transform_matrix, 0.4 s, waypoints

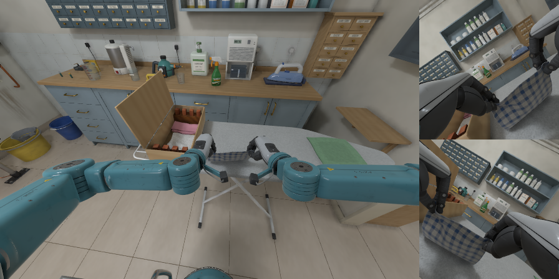R 504 -110 1003, 45 23 -86, 88 5 47, 0, tips 15 44 123, 21 54 125, 4 52 125. L 498 38 1003, 47 -18 -86, -88 -5 -47, 0, tips 15 -44 124, 27 -48 125, 4 -47 124. Base. Head 6 43. Camera 141 8 1396, 73 7 -68, 10 -99 0
right matrix: -0.152 0.879 0.453 0.504 0.972 0.051 0.227 -0.110 0.177 0.475 -0.862 1.003; gripper: 0.000; thumb: 0.015 0.044 0.123; index: 0.021 0.054 0.125; middle: 0.004 0.052 0.125
left matrix: -0.041 -0.880 0.474 0.498 -0.981 -0.054 -0.184 0.038 0.188 -0.473 -0.861 1.003; gripper: 0.000; thumb: 0.015 -0.044 0.124; index: 0.027 -0.048 0.125; middle: 0.004 -0.047 0.124
base: 0.000 0.000 0.000
head: 0.101 0.752

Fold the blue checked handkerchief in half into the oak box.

right matrix: -0.166 0.944 0.286 0.509 0.966 0.098 0.238 -0.130 0.197 0.316 -0.928 1.053; thumb: 0.018 0.058 0.117; index: 0.020 0.043 0.121; middle: 0.004 0.047 0.122
left matrix: 0.033 -0.943 0.331 0.494 -0.980 -0.096 -0.177 0.017 0.199 -0.318 -0.927 1.053; thumb: 0.017 -0.064 0.115; index: 0.020 -0.036 0.120; middle: 0.005 -0.042 0.122
